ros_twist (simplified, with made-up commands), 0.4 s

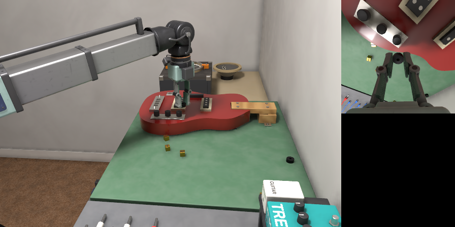R 596 -583 118, -1 -1 -100, 66 -75 0, 20. Base. Camera -322 -708 526, 88 16 -44, 16 -99 -5

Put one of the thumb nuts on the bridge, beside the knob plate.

twist: {linear: {x: 0.107, y: 0.185, z: -0.009}, angular: {x: 0.00, y: -0.01, z: 0.47}}
gripper: {position: 0.000}
cmd_vel: {linear: {x: 0.000, y: 0.000}, angular: {z: 0.000}}
